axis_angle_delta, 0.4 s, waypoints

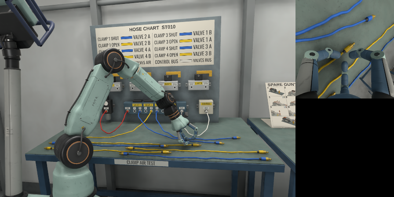R 316 -448 28, 0 -50 -87, -87 -42 24, 24, tips 0 -20 132, 17 10 133, -18 10 133. Base. Camera -706 -402 463, 97 16 -19, 15 -99 -4

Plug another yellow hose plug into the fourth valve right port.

position: 0.0 -1.3 -2.1; gripper: 2.4; thumb: 0.0 0.1 0.1; index: 0.0 0.0 -0.1; middle: 0.0 0.0 0.0
base: 0.0 0.0 0.0
